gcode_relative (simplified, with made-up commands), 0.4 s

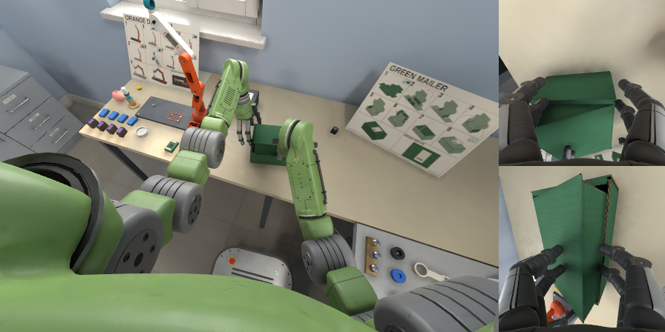R 551 -12 109, 48 6 -87, -87 -12 -48, 52, tips 18 -35 146, 18 33 147, -18 33 146, -18 -36 147. L 615 134 77, -16 -27 -95, 99 -9 -14, 110, tips 18 63 147, 18 -63 147, -18 -63 146, -18 63 146. Base. Camera 94 17 727, 48 12 -87, 24 -97 0

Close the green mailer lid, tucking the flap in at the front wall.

T1 G91 G1 X-18.8 Y-3.6 Z-16.6 A-0.8 B6.0 C0.4 S47.6
T1 M100 (thumb) 0.0 1.8 0.3
T1 M100 (index) 0.0 2.8 -0.6
T1 M100 (middle) 0.0 3.4 0.7
T1 M100 (ring) 0.0 2.6 0.0
T2 G91 G1 X2.0 Y15.9 Z36.8 A-0.1 B-1.9 C7.3 S110.5
T2 M100 (ring) 0.0 2.5 -0.7
